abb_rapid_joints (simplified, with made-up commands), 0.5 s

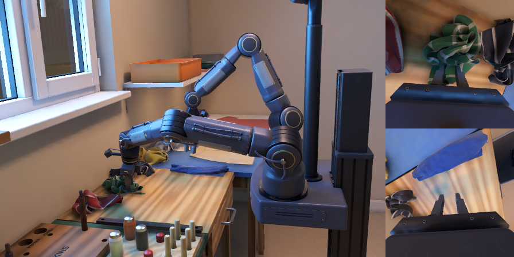R joints -30 31 -24 106 -12 44 -52, 457 -155 893, 9 0 -100, -93 35 -8, 28. L joints 2 76 35 52 -53 54 -138, 678 6 784, 21 -25 -95, 11 -96 27, 27. Torso joints 467. Base. Camera 41 1355 1353, 25 -94 -23, -97 -25 -4
T_ROB_R: MoveAbsJ [-30.2,30.6,-23.9,106.1,-12.5,44.4,-52.3], v10, fine, tool0;
T_ROB_R: g_MoveTo 27.6;
T_ROB_L: MoveAbsJ [1.6,76.3,35.1,51.5,-52.5,54.0,-138.2], v10, fine, tool0;
T_ROB_L: g_MoveTo 27.0;
Set_torso [466.6];
Set_base [0.0,0.0,0.0];

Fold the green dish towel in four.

T_ROB_L: MoveAbsJ [1.6,76.4,35.0,51.5,-52.5,53.9,-138.2], v10, fine, tool0;
T_ROB_L: g_MoveTo 21.9;
Set_base [0.0,-0.1,0.0];
